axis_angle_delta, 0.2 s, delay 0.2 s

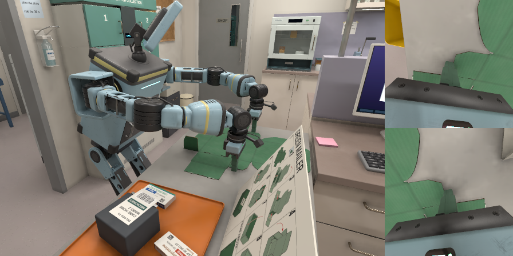R 630 -192 13, 0 0 -100, -4 -100 0, 0. L 644 200 14, -1 -1 -100, -3 -100 1, 0. Base. Camera 767 -943 506, -35 85 -40, 92 38 -1

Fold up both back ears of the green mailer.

right position: 0.0 0.8 0.5; rotation: 1.00 -0.05 0.02 18.7
left position: 0.0 -0.8 0.5; rotation: -1.00 0.03 0.00 18.8; gripper: 0.0
base: 0.0 0.0 0.0
